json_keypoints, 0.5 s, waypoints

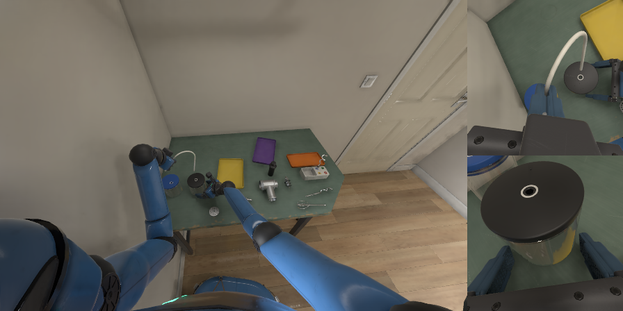R 580 244 35, 29 72 -63, 92 -38 -1, 94. L 558 352 294, 60 4 -80, -41 -84 -35, 4. Base. Camera 109 9 843, 68 8 -73, 11 -99 0
{"right": {"points": [544.6, 157.4, 109.8, 527.2, 265.8, 35.0, 632.4, 222.2, 34.1]}, "left": {"points": [486.5, 346.3, 390.5, 553.3, 341.2, 290.1, 563.2, 361.9, 298.7]}, "base": [0.0, 0.0, 0.000]}

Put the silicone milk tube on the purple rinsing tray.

{"right": {"points": [519.2, 100.4, 151.7, 501.8, 208.8, 76.9, 607.1, 165.2, 76.1]}, "left": {"points": [561.7, 404.9, 379.0, 603.4, 413.3, 266.3, 611.7, 430.9, 272.5]}}
